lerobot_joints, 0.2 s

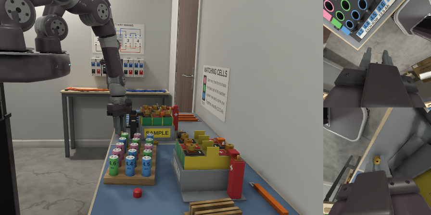R joints -48 56 36 70 -18 19 -64, 346 91 27, 6 -9 -99, 78 62 -1, 19. L joints 41 19 40 104 0 16 -100, 302 399 178, 0 0 -100, -85 -52 0, 34. Torso joints 829. Base. Camera 364 -890 349, 16 96 -21, 99 -15 3
{"right_j1.pos": -47.6, "right_j2.pos": 56.5, "right_j3.pos": 36.0, "right_j4.pos": 70.4, "right_j5.pos": -18.2, "right_j6.pos": 19.2, "right_j7.pos": -63.7, "right_grip.pos": 21, "left_j1.pos": 41.1, "left_j2.pos": 19.4, "left_j3.pos": 40.4, "left_j4.pos": 103.7, "left_j5.pos": 0.4, "left_j6.pos": 16.3, "left_j7.pos": -99.8, "left_grip.pos": 36, "t1.pos": 828.9, "forward.pos": 0.0, "left.pos": 0.0, "turn_left.pos": 0.0}

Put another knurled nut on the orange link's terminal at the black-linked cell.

{"right_j1.pos": -47.6, "right_j2.pos": 49.9, "right_j3.pos": 35.8, "right_j4.pos": 75.4, "right_j5.pos": -16.7, "right_j6.pos": 20.9, "right_j7.pos": -65.3, "right_grip.pos": 0, "left_j1.pos": 41.1, "left_j2.pos": 19.3, "left_j3.pos": 40.4, "left_j4.pos": 103.8, "left_j5.pos": 0.4, "left_j6.pos": 16.2, "left_j7.pos": -99.8, "left_grip.pos": 36, "t1.pos": 829.1, "forward.pos": 0.1, "left.pos": -0.3, "turn_left.pos": 0.0}
